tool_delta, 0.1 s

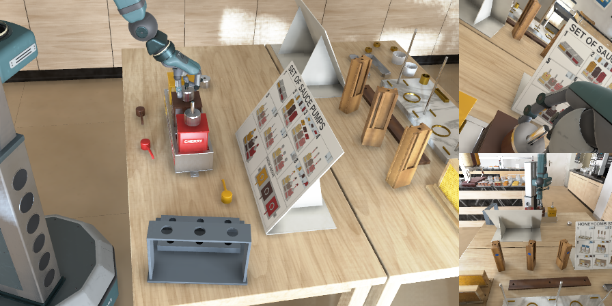R -74 753 1180, 1 100 8, 100 0 -7, 12, tips -5 28 124, 34 66 125, 6 45 70. Base. Camera 1723, 4 64 77, 100 -7 0

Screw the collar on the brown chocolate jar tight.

R500500500500500500488t508504500i493494498m500500500 B500500500
